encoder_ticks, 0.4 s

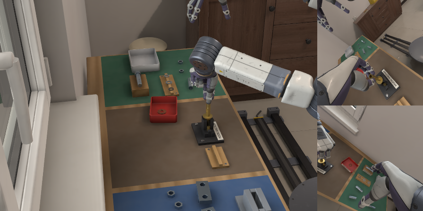R joints 106 37 -73 102 74 -97 61, 559 -132 293, 0 0 -100, 100 0 0, 96, tips 15 -12 123, 21 106 124, 4 106 125, -13 107 122, -28 104 102. L joints 88 27 -74 63 115 -86 -64, 614 104 136, 0 -1 -100, 20 98 -1, 7, tips 15 -35 124, 24 -56 125, 6 -57 126, -10 -43 56, -22 -41 51. Torso joints 574. Camera 910 1275 867, -10 -84 -53, -99 14 -3
3253,2473,1219,3208,2895,943,2744,96,15,-12,123,21,106,124,4,106,125,-13,107,122,-28,104,102,3045,2361,1203,2766,3361,1065,1315,7,15,-35,124,24,-56,125,6,-57,126,-10,-43,56,-22,-41,51,574

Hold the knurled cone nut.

3254,2472,1219,3208,2895,942,2745,96,15,-12,123,21,106,124,4,106,125,-13,107,122,-28,104,102,3042,2426,1192,2888,3297,1190,1538,7,14,-33,124,24,-57,125,6,-58,126,-10,-43,56,-21,-41,51,574
